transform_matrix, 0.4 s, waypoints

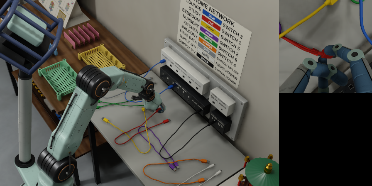R 546 108 70, 40 6 -91, 90 13 41, 19, tips 0 28 102, 12 -1 143, -13 1 144. Base. Camera -269 -919 1465, 40 59 -70, 83 -56 1
matrix: -0.148 0.903 0.404 0.546 0.989 0.134 0.062 0.108 0.002 0.408 -0.913 0.070; gripper: 0.019; thumb: 0.000 0.028 0.102; index: 0.012 -0.001 0.143; middle: -0.013 0.001 0.144
base: 0.000 0.000 0.000

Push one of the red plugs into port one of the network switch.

matrix: -0.075 0.899 0.431 0.547 0.997 0.070 0.027 0.127 -0.006 0.432 -0.902 0.184; gripper: 0.016; index: -0.010 -0.003 0.131; middle: 0.009 -0.003 0.131
